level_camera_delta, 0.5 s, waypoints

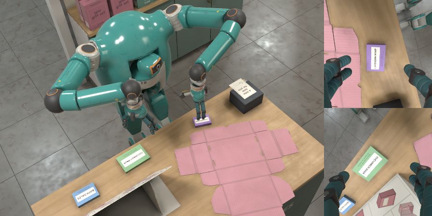R -195 1265 937, -1 100 0, 97 0 -23, 104, tips 0 -59 151, 12 62 150, -12 62 150. L 62 1352 1092, 1 100 1, -18 0 98, 88, tips 0 53 146, 12 -52 147, -12 -52 147. Base. Camera 1459, -6 77 63, 100 8 0

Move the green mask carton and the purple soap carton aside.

R470579482500575500521t500487494i500509496m500509496 L500499500500500500499t500500500i500500500m500500500 B500500500
